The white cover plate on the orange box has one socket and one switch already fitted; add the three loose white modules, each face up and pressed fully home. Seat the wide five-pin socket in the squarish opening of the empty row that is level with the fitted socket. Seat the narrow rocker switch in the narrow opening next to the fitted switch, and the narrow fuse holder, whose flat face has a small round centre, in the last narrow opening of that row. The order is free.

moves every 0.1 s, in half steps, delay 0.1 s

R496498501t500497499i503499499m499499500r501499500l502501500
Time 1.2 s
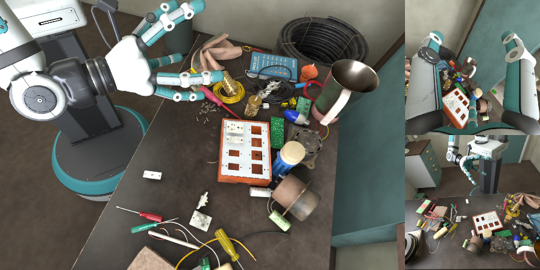C560 R498575338588507546539543419158t500410647i585472647m553573647r447573647l415472647e401490357

Rt500483490i511497494m497496501r503496501l504502501
Rt500481488i512496493m492488504r508488504l514504504
Rt500481487i512496493m492488504r508488504l514504504
Rt500485488i512496492m492488503r508488503l514504503
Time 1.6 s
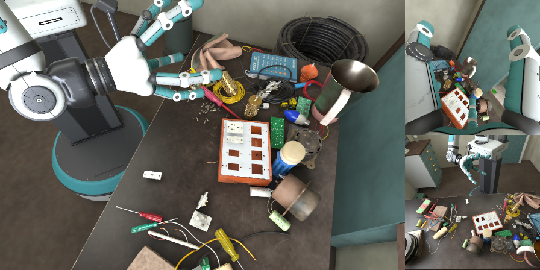C560 R497575338588507546539543419158t500391635i597469641m546564650r454564650l425476650e401490357

Ri511496492m491488502r509488502l514505502
Ri509497493m491488502r509488502l514505502
Ri508497493m491488501r509488501l514505501
Rm491488500r509488500l514504500
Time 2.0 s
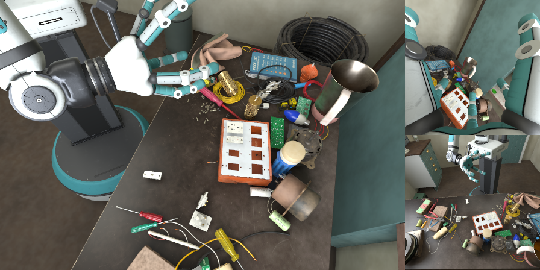C560 R497575338588507546539543419148t500382627i607465633m538551652r462551652l439480652e401490357

Rm491488500r509488500l514504500
Rm491489499r509489499l514504499
Rm492489498r508489498l513505498
Rm492489498r508489498l513505498
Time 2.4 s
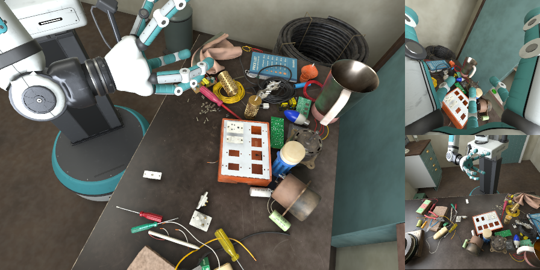C560 R497575338588507546539543419124t500382627i611463629m527538652r473538652l456485652e401490357

Rm492489497r508489497l513505497
Rm492489497r508489497l512504497
Rm493490497r508489496l511503497
R494496502r508489495
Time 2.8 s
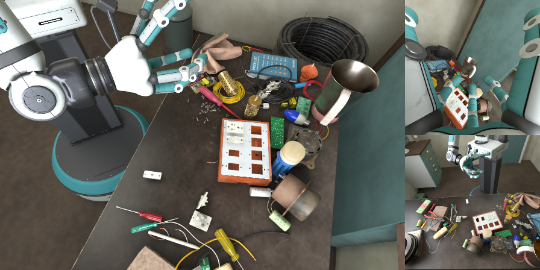C560 R497575338588507546539543419101t500382627i611463629m517523648r483523648l472491648e401490357

Rr507490495
R497496503r507490494
Rr507490494
Rr507491493
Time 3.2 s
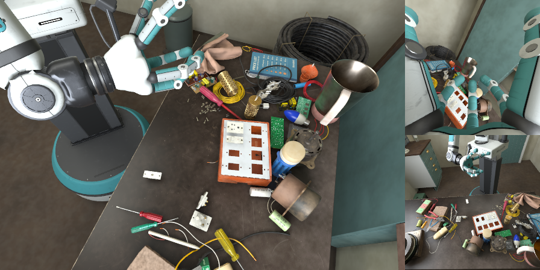C560 R497574338588507546539543419089t500382627i611463629m515520647r491512642l476492647e401490357

R492506499501502502500r507491493
R472540490508514509500r506491492
R455576479514526519500r506491492
R446592475517530522500r506492492
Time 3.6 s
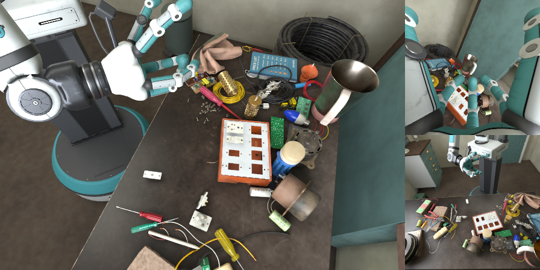C560 R494581336591510541531548418080t500382627i611463629m515520647r499501633l476492647e400490356

R448594477517528522500r506492491
R448594477515528524500r505493491
R449594475514528525500r505493490
R448594477514528525500r505494490
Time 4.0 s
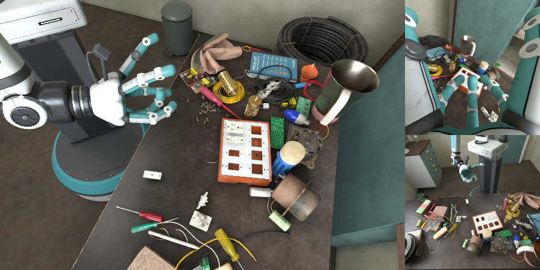C560 R482604329595524521502562421086t500382627i611463629m514520647r506491622l476492647e400495349

R448594474513526524500r504494490
R448592474513524524500r504494490
R449592475513524524500r504495489
R449594475511524525500r503496490
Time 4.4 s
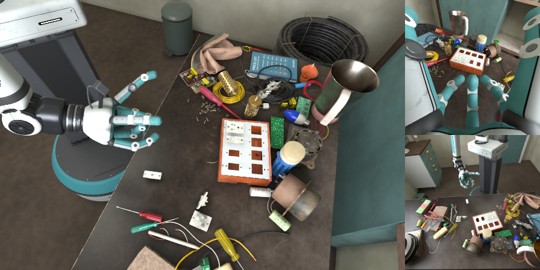C560 R472625323592538507477567430092t500382627i611463629m514520647r511484610l476492647e400502341

R449594475510524523500r502498492
R449592475510524523500r501499494
R451592474510522523500r500500495
R454594474508520522500r500500496
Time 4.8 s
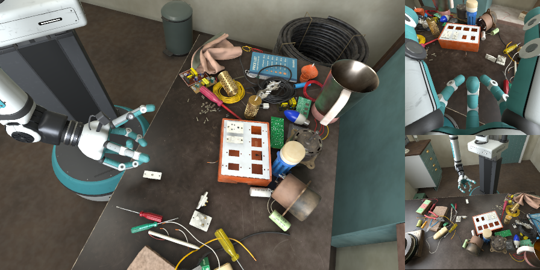C560 R462643318586552496457567440094t500382627i611463629m514520647r513482601l476492647e401509335

R463594479507518520500r500500496
R488586486505510517500r500500496
R508572493502504511500r499500496
R510542499r499500496
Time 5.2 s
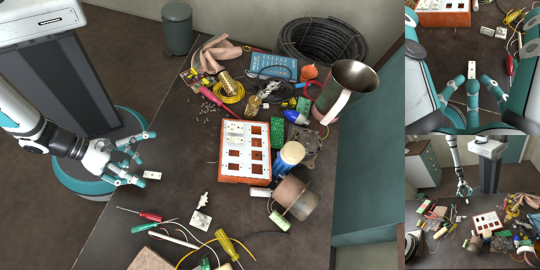C560 R457663313577563491443563448094t500382627i611463629m514520647r513483597l476492647e403521328

R501512502500500503500
hold
hold
R518512503500502500500
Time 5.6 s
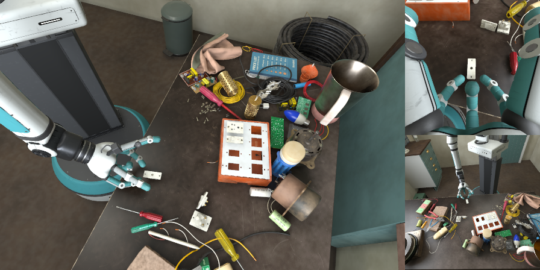C560 R458667313576564491442562448093t500382627i611463629m514520647r512483593l476492647e405525327

R535526504500504500500
R535528504
R524520500
R511510498
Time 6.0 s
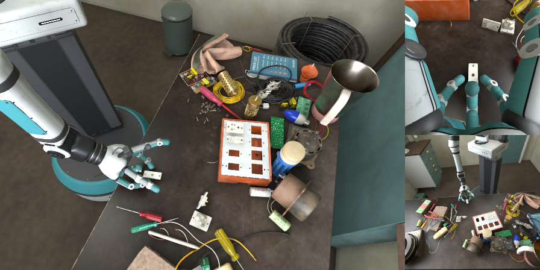C560 R465672314576564490441562449093t500382627i611463629m514520647r512483593l476492647e411530328

hold
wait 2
Rm498498500l503501500
hold
Rm498498500
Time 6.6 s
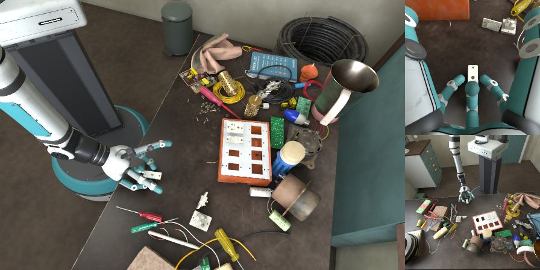C560 R465673313576564490441562449093t500382627i611463629m514519647r512483593l477492647e412531328

Rm498498500l503501500
Rm498497500l503501500
hold
Rm499497500l503501500
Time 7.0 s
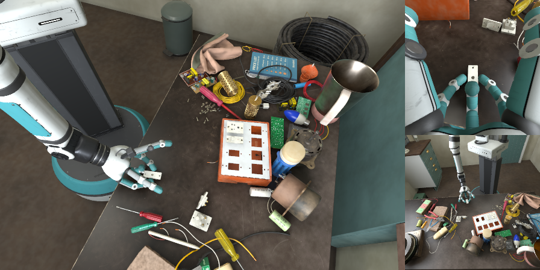C560 R466673313576564490441562449090t500382627i611463629m512516647r512483593l480493647e412531328

Rm498497500l503501500
hold
Rm498498500l503501500
Rm498498500
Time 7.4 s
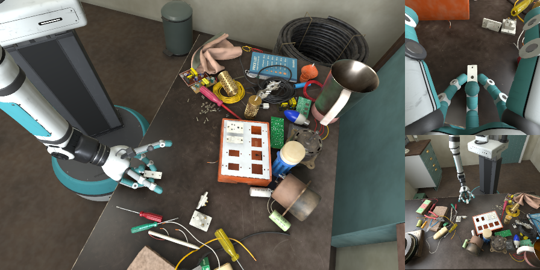C560 R466673313576564490441562449089t500382627i611463629m511514648r512483593l482494648e412531328

Rl503502500
R498492501
R498468501501502502500m497498500l502503500
R504442502
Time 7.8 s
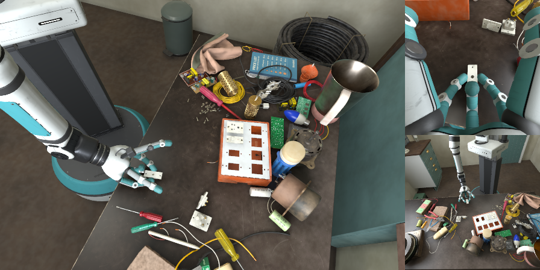C560 R466672313576564490440562449089t500382627i611463629m511514649r512483593l483494649e412531329

R530434503503500503500m497497499l503503499
R562442504503498503500
R590458503500494503500
R603470505498492501500
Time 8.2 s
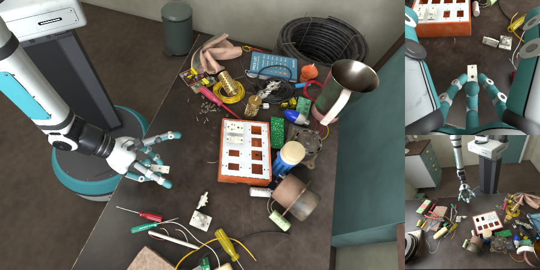C560 R475660314574566491439561450089t500382627i611463629m510514650r512483593l482495649e413519336

R609476506499494498500
R607476504499496498500
R606478506
R606476506499498498500
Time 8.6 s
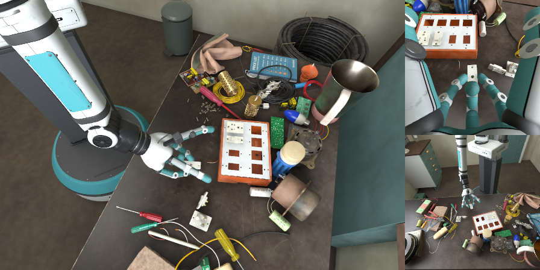C560 R498655315575566494441561446089t500382627i611463629m511514650r512483593l482495649e422519344

R607476507499500496500
R604482507
R587506506500502497500
R565526504502504499500
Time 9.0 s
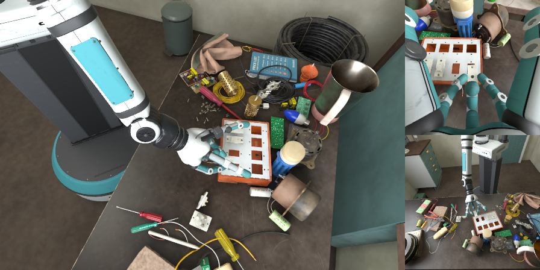C560 R522652316576565493442562446089t500382627i611463629m511514650r512483593l482495649e430522351

R533524501
R508506501500500500500
hold
hold
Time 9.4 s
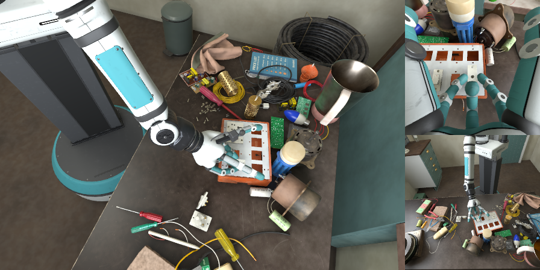C560 R528656317575565493442562447089t500382627i611463629m511514650r512483593l482495649e435529352

R496506501499502498500
R496514501499504498500
R496518501500506500500
R497516500
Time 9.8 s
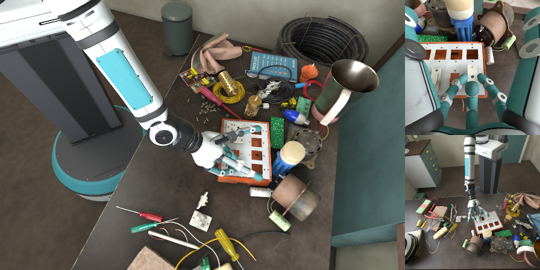C560 R528658317576565491441562448089t500382627i611463629m511514650r512483593l482495649e435530352

R498516501
R497514503
R497508503
hold
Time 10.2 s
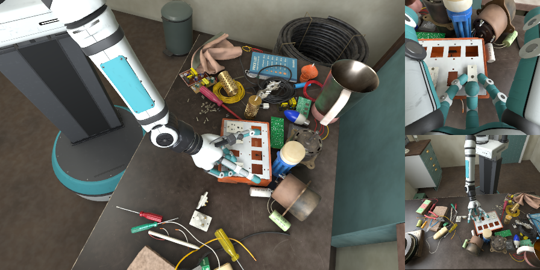C560 R528662317575565491440562449089t500382627i611463629m511514650r512483593l483495649e436533352

hold
Rm502502500l497499500
hold
Rm502502500
Rm501503500l497499500
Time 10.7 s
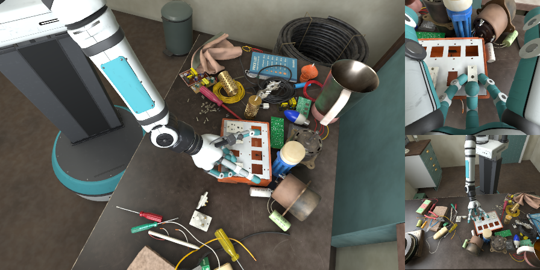C560 R528662317575565491440562449090t500382627i611463629m512516650r512483593l481494649e436533352

Rm501503500l497500500
Rm501503500l497500500
Rm501503500l497500500
Rm501503500l497500500
Rm501503500
Rm501503500l497500500
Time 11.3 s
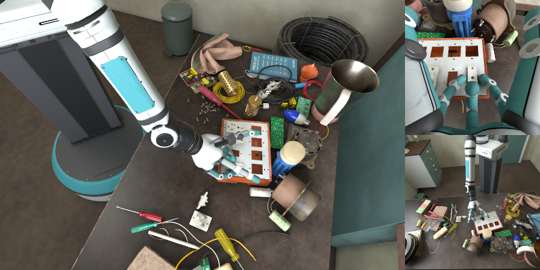C560 R528662317575565491440562449092t500382627i611463629m514519649r512483593l478494648e436533352

Rm501503500l497500500
Rm502504501l496499501
Rm503505502l495499501
R496488498m503506502l494499502
R498480494
R499482477m502503500l496498501
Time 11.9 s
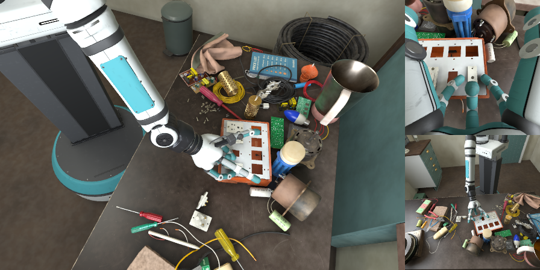C560 R528661316575565491440562449095t500382627i611463629m516522650r512483593l474492649e436533352

R498492464m502502500l498498500
R498498467m502502500l498498500
R498498486m502502500l497499500
R497496497m502502500
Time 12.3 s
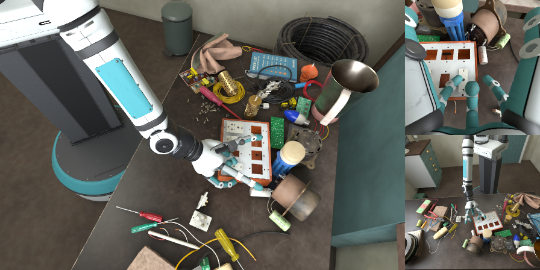C560 R528659311575565491440562449098t500382627i611463629m519526650r512483593l470491650e434533349

Rm502502500l497499500
Rm502502500
R497498503m502502500l497499500
R498496507m502502500
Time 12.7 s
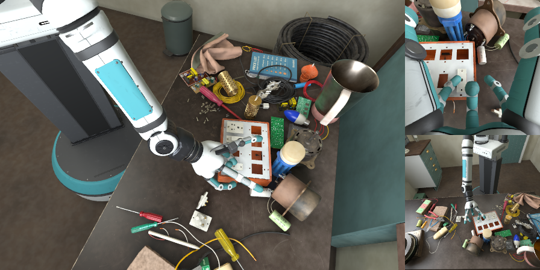C560 R528659310575565491440562449100t500382627i611463629m521528650r512483593l467490650e434533349

R498496504m502502500l497499500
R499496487m501503500
R499500474m501503499l497499499
R498502480m501503499
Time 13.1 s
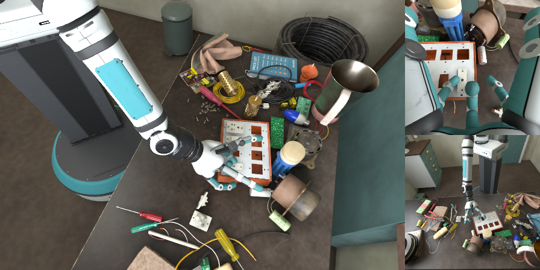C560 R528659310575565491440562449102t500382627i611463629m523531650r512483593l464489650e434533349

R496506493m502502499l497499499
R497508500m502502499l497499499
R498508501m502502499
R498506501m502502499l496503499
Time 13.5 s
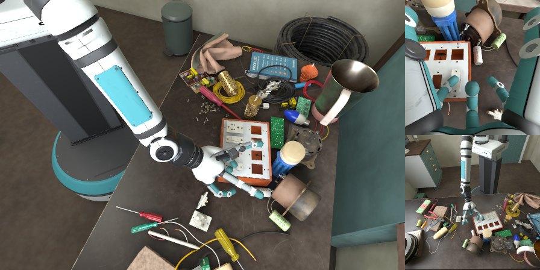C560 R528660307575565491440562449105t500382627i611463629m524534649r512483593l464485648e434536347

Rm502502499l496504499
Rm501501499l496504499
Rm500500499l495504500
R497494503501500502500m499499499l494503500
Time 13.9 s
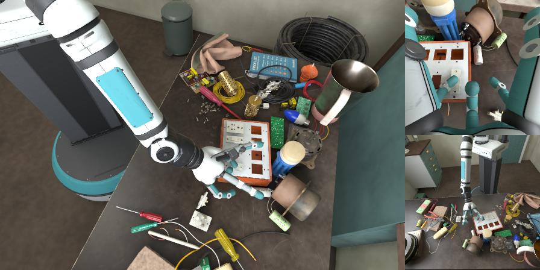C560 R528661307575565491440562449106t500382627i611463629m526535647r512483593l464485646e434536347

R498476501507498505500l492503501
R497462500511498509500l492502502
R493462498512498516500l497500501
R486472496510502523500l501499500
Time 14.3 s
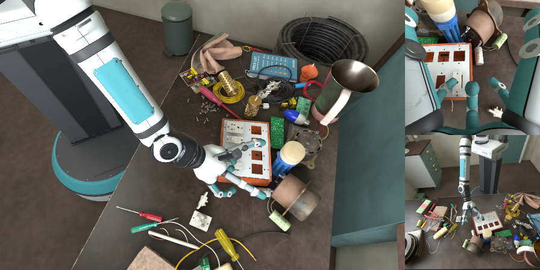C560 R528656307572569495438562452105t500382627i611463629m525535647r512483593l456488647e433533347

R478486493507506526500l503499500
R471496491504508526500
R468502491501510526500
R468504491497512524500
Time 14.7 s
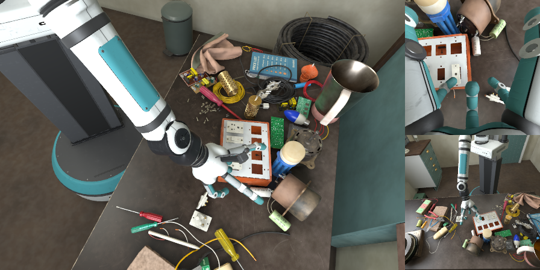C560 R523654305558581496425551458105t500382627i611463629m525535647r512483593l459487647e432528349

R467506492493514522500
R467506492492514521500
R469504492489514512500
R472504492486512502500
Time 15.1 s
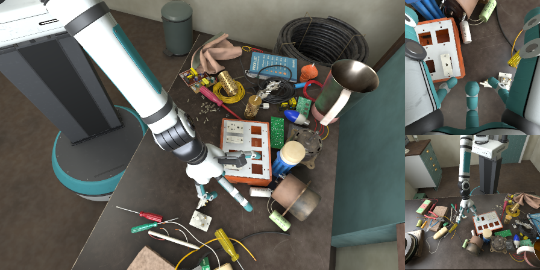C560 R517656302544589487415537463105t500382627i611463629m525535647r512483593l459487647e432526351

R475502495485510498500
R472504495482510497500
R471506494482510497500
R465508493481512493500
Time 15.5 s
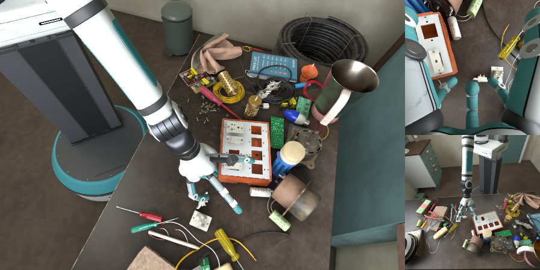C560 R512657300544586473412534466105t500382627i611463629m525535647r512483593l459487647e432523353

R454512490474514483500
R447514488469514471500
R455516489478510463500
R468518488490506458500
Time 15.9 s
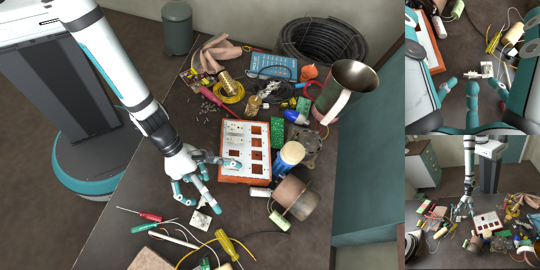C560 R503659297552572454415541468105t500382627i611463629m525535647r512483593l459487647e432523353

R482526489500502455500
R495536488507498454500
R503536492510496462500
R503520497
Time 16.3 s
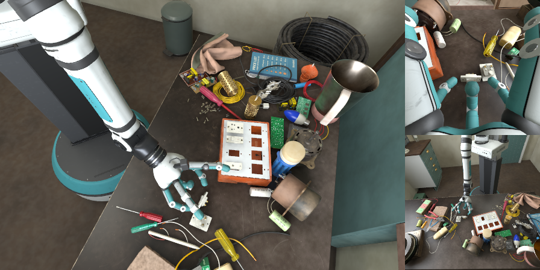C560 R502666295573552455433568470105t500382627i611463629m525535647r512483593l459487647e431537343

R500502500502498493500
hold
R497498500500500500500
R500504500
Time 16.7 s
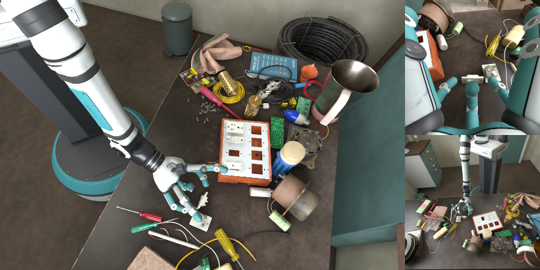C560 R502667295575550456436570470105t500382627i611463629m525535647r512483593l459487647e431538343

R506516500498498501500
R507526499
R506526498
R502518499
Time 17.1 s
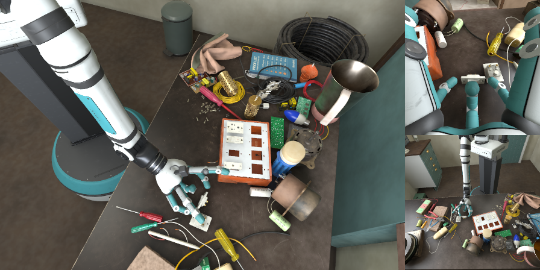C560 R504671294575550457435570469105t500382627i611463629m525535647r512483593l459487647e432542342

R500506500
hold
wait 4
R500496500
hold
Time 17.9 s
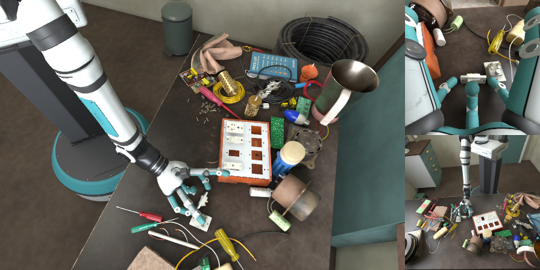C560 R504673294575550457435570469105t500382627i611463629m525534647r512483593l459487647e432545342

hold
hold
Rm498498501l503501501
hold
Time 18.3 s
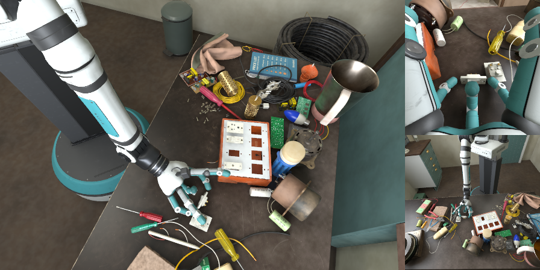C560 R505673294575550457435570469105t500382627i611463629m525534647r512483593l459487647e432545342

Rm498498501l504501501
Rm498497500l505501500
Rm497496500l505501500
Rm497496500l505502499
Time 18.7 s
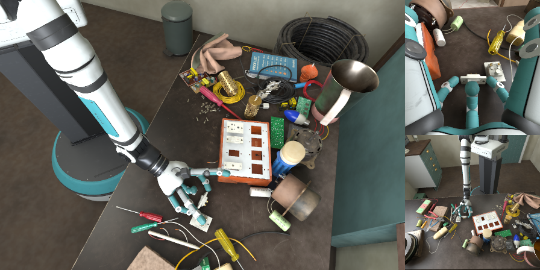C560 R505673294575550457435570469103t500382627i611463629m523532648r512483593l464488648e432545342

Rm497496500l505502499
Rm497495499l506502499
Rm497495498l506503498
Rl506503498
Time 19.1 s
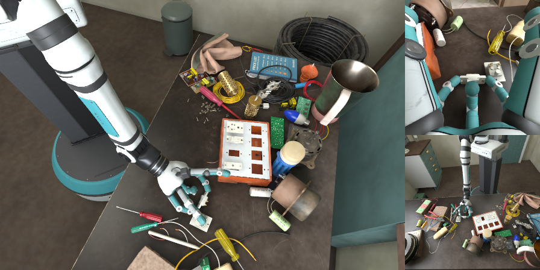C560 R505673294575550457435570469101t500382627i611463629m522529648r512483593l467489648e432545342

hold
Rl506504498
R497494500498498501500
R497474500494492511500
R498450501487486525500
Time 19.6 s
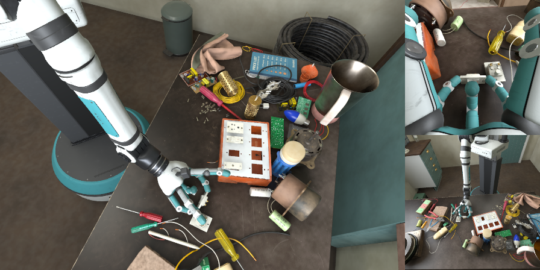C560 R505673294575550457435569468101t500382627i611463629m522528648r512483593l468489647e432544342

R502438506482478537500
R506442510480470547500
R514452519477464549500
R522464531478460548500
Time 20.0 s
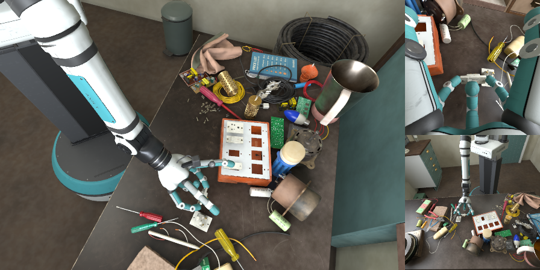C560 R506661296565565462427542447101t500382627i611463629m523528648r512483593l468490647e430526348

R528474542481456546500
R530480543483456544500
R528482542485460537500
R523486538488464532500
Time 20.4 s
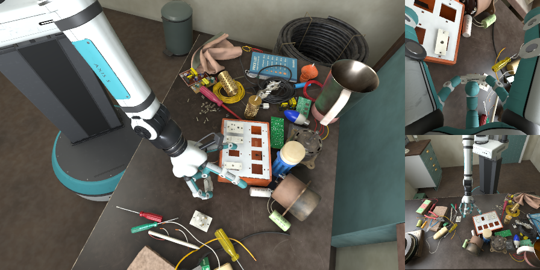C560 R511657304552580470440510421101t500382627i611463629m523528648r512483593l468489647e432521355

R522486534488466529500
R524486537489464530500
R524486540489462530500
R527486543491458532500
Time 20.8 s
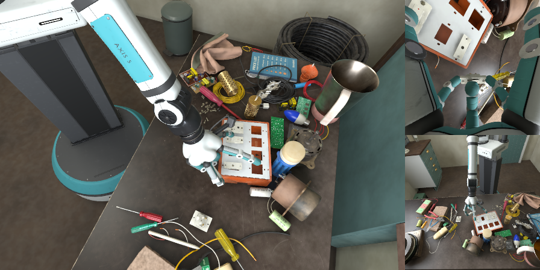C560 R517655312540588475463491408101t500382627i611463629m523528648r512483593l468489647e435520360

R531484545489454536500
R534482548489450536500
R533482550490448538500
R531490547492448539500
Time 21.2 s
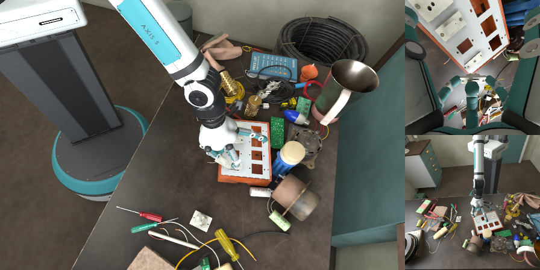C560 R522652320527594478496479402101t500382627i611463629m523528648r512483593l468490647e438522365

R530502543493448538500
R523522536496454535500
R518540530498462531500
R511536519498476523500
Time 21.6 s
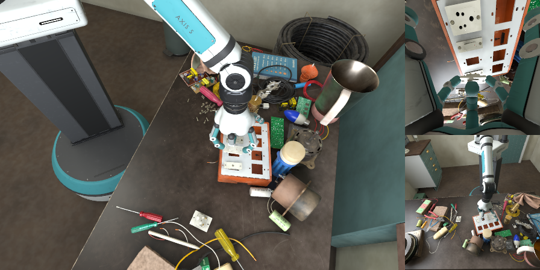C560 R528653329507598480538479410101t500382627i611463629m523528648r512483593l468490647e445532370

R504516510499490508500
hold
hold
R497498500
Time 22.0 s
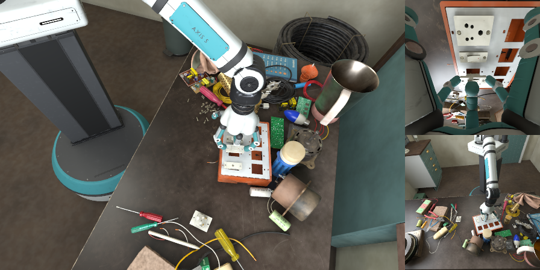C560 R530658332500598480550483415101t500382627i611463629m523528648r512483593l468490647e448541371

R499506498
R499514496499502498500
R499518496
R499516498
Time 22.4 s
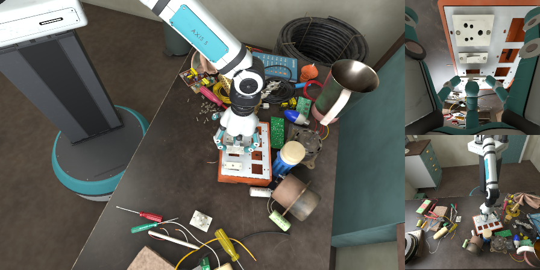C560 R530660332500598480549482415101t500382627i611463629m523528648r512483593l468490647e448543371

hold
hold
hold
hold
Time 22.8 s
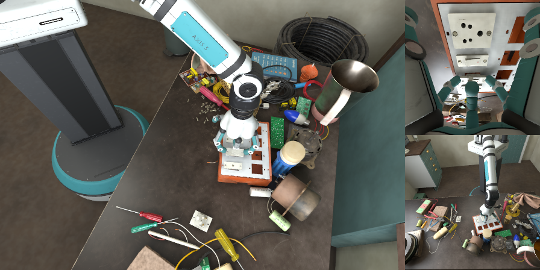C560 R530663331500598479549482415101t500382627i611463629m523528648r512483593l468490647e448545371

Rm502502500l497499500
Rm503504500l497499499
hold
Rm501502500l497499500
